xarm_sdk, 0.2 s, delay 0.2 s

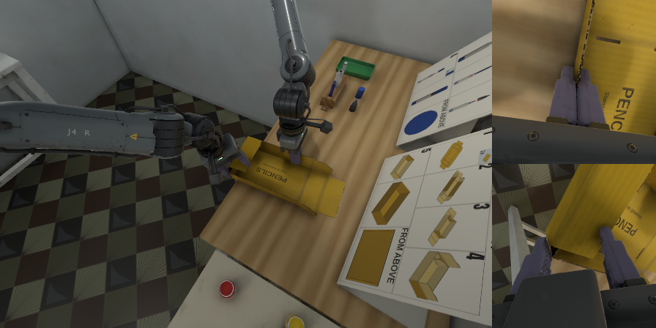R 303 -159 862, 26 29 -92, 61 69 39, 57. L 438 -24 827, 24 -2 -97, 8 -100 4, 5. Base. Camera 530 -448 1445, -30 45 -84, 86 50 -4
right.set_servo_cartesian([303.2, -159.5, 861.7, 157.3, 0.0, 138.4])
right.set_gripper_position(514)
left.set_servo_cartesian([437.9, -24.4, 827.4, 177.7, -13.6, 5.1])
left.set_gripper_position(48)
base.move(0.0, 0.0, 0.0)

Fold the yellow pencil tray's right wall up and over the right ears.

right.set_servo_cartesian([303.7, -154.6, 861.6, 157.8, -0.1, 150.6])
left.set_servo_cartesian([437.6, -24.7, 827.4, 177.7, -13.7, 5.2])
left.set_gripper_position(0)
base.move(0.2, 0.1, 0.0)
